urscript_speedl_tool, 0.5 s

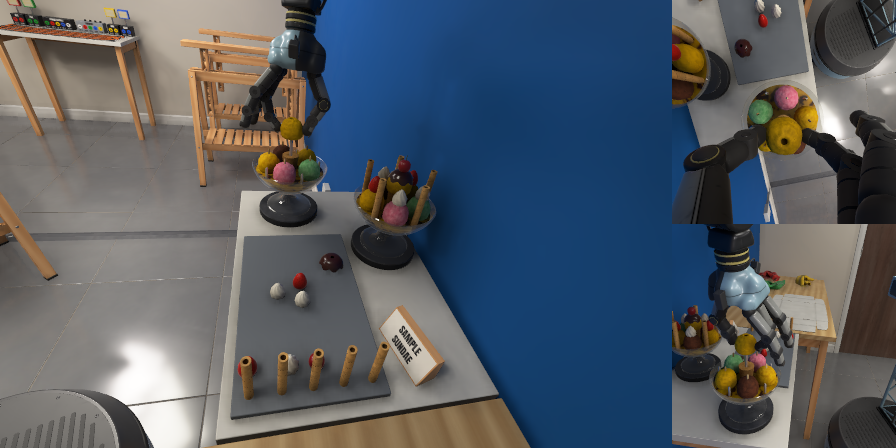R -69 231 672, -3 98 -21, -100 -2 5, 43, tips 0 -35 176, 30 94 176, 0 32 178, -30 95 176. Camera 462, 7 59 81, 99 -12 0

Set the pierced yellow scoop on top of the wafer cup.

speedl(in_tool([-0.018, -0.001, 0.079, 0.00, 0.00, 0.00]), a=5)
rq_move(207)
set_thumb([0.000, 0.000, 0.000])
set_index([0.000, 0.000, 0.000])
set_middle([0.000, 0.000, 0.000])
set_ring([0.000, 0.000, 0.000])
